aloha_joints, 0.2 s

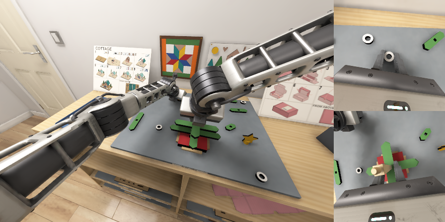R joints 128 24 -122 125 -99 70 113, 419 -105 122, 49 -14 -86, -26 -97 1, 25. L joints 77 -9 -78 26 -114 40 8, 705 -70 29, 61 -35 -71, -50 -87 0, 27. Torso joints 366. Base. Head 1 39. Camera 125 1 400, 77 1 -63, 1 -100 0
[1.347, -0.166, -1.367, 0.459, -1.983, 0.698, 0.145, 0.24, 2.242, 0.424, -2.128, 2.184, -1.720, 1.223, 1.976, 0.22, 0.366, 0.000, 0.000, 0.000, 0.012, 0.686]

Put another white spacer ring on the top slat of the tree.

[1.347, -0.166, -1.366, 0.458, -1.982, 0.698, 0.144, 0.15, 2.241, 0.424, -2.128, 2.181, -1.719, 1.222, 1.973, 0.00, 0.366, 0.000, 0.000, 0.000, 0.013, 0.686]
